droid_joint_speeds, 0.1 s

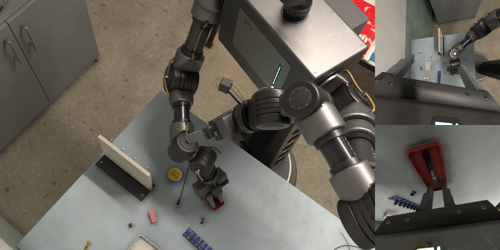R joints 29 -9 -61 72 -59 -50 33, 348 185 824, -2 46 -89, -100 -3 0, 23. L joints 133 40 -80 143 -66 17 -60, 382 118 1362, 38 -44 -82, -92 -10 -37, 110. Torso joints 874. Camera 691 441 2363, -25 -32 -91, -84 55 3

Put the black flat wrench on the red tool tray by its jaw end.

[0.04, -0.06, 0.20, 0.25, -0.52, -0.19, 0.43, 0.79, 0.00, 0.00, 0.00, 0.00, 0.00, 0.00, -0.01, 0.00, 0.000]
